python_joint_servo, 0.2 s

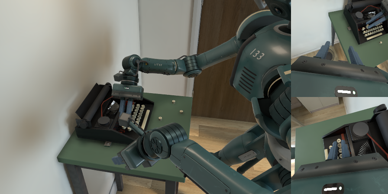R joints 52 10 -44 78 -107 80 -44, 521 59 875, 0 69 -72, 100 0 0, 13. L joints 112 88 -116 129 -102 42 14, 444 282 944, 60 -36 -71, -53 -85 -1, 60. Torso joints 337. Base. Camera 282 700 1444, 19 -79 -58, -98 -22 -3
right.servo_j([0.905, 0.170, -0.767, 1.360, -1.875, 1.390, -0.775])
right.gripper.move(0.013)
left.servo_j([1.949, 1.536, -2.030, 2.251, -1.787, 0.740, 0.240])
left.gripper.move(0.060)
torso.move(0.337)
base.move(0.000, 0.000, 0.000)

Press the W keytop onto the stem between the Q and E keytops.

right.servo_j([0.895, 0.169, -0.773, 1.357, -1.881, 1.379, -0.779])
right.gripper.move(0.000)
